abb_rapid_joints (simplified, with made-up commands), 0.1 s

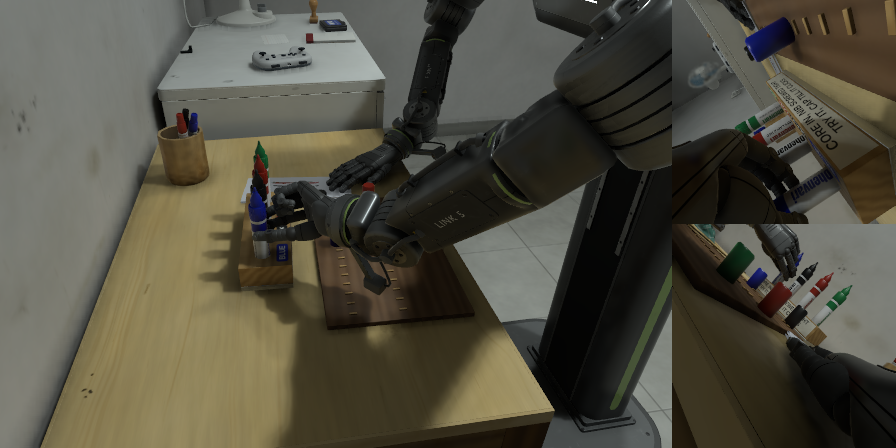R joints 12 55 -74 106 -57 -29 104, 370 -151 707, 35 20 -91, 79 45 41, 25, tips 46 87 63, 22 121 81, 4 129 86, -15 122 82, -34 103 72. L joints 70 41 -124 91 102 38 -106, 569 114 832, 97 -9 -24, 9 100 0, 17, tips 12 -24 106, 21 -54 106, 6 -54 106, -8 -34 55, -18 -33 50. Torso joints 737. Base. Camera 555 682 1195, -13 -83 -54, -99 16 -1
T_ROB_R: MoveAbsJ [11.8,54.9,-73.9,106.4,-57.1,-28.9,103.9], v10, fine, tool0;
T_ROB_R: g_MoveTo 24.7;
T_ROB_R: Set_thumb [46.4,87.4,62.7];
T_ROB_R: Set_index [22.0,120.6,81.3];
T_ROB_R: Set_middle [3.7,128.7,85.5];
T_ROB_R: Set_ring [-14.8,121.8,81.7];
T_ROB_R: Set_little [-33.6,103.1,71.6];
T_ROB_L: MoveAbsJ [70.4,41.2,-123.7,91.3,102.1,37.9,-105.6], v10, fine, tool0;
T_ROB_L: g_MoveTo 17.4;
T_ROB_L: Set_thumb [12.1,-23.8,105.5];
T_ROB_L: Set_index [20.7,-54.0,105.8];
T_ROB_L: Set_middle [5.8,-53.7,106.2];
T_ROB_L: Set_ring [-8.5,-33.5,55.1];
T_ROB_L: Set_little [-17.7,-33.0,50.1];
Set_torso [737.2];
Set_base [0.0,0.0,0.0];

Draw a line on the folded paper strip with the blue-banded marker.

T_ROB_R: MoveAbsJ [11.9,54.8,-74.0,106.3,-56.8,-28.8,103.6], v10, fine, tool0;
T_ROB_R: g_MoveTo 23.7;
T_ROB_R: Set_thumb [46.4,87.4,62.6];
T_ROB_R: Set_index [22.5,120.4,81.8];
T_ROB_R: Set_middle [3.7,127.2,86.7];
T_ROB_R: Set_ring [-14.8,120.9,82.4];
T_ROB_R: Set_little [-33.8,102.8,71.8];
T_ROB_L: MoveAbsJ [70.4,41.2,-123.6,91.4,102.3,37.9,-105.8], v10, fine, tool0;
T_ROB_L: g_MoveTo 1.5;
T_ROB_L: Set_thumb [14.1,-38.8,100.5];
T_ROB_L: Set_index [19.7,-50.0,103.8];
T_ROB_L: Set_middle [4.8,-49.6,103.2];
T_ROB_L: Set_ring [-8.5,-34.5,53.1];
T_ROB_L: Set_little [-17.7,-33.0,48.1];
